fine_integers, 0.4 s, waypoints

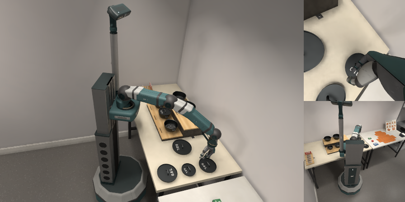R 666 -208 80, -51 -28 -81, 73 35 -58, 8, tips 15 30 124, 15 63 125, 6 43 74. Base. Camera 320 -1120 1151, -5 82 -57, 99 11 7
66589,-20840,7970,-14463,-23191,7640,800,1503,3035,12432,1519,6332,12508,629,4337,7405,0,0,0

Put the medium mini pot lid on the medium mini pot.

66526,-20864,7997,-14538,-23204,7555,837,1500,3054,12429,1499,6305,12503,622,4347,7468,6162,6,15
